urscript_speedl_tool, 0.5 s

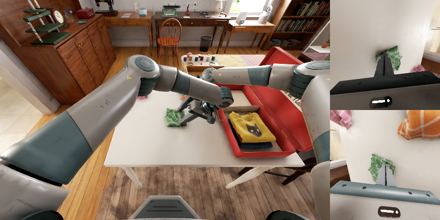R 90 562 502, -54 83 -13, 84 54 -4, 2. L 96 560 411, -54 83 13, -84 -54 -4, 2. Base. Head 0 48. Camera 586, 0 75 67, 100 0 0

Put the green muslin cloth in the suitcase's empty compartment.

speedl(in_tool([-0.001, -0.005, 0.004, -0.25, 0.01, 0.00]), a=5) # right
rq_move(223) # right
speedl(in_tool([0.001, 0.006, 0.004, 0.24, 0.01, -0.02]), a=5) # left
rq_move(223) # left
set_base([0.000, 0.000, 0.000])
set_head([0.00, 0.00])
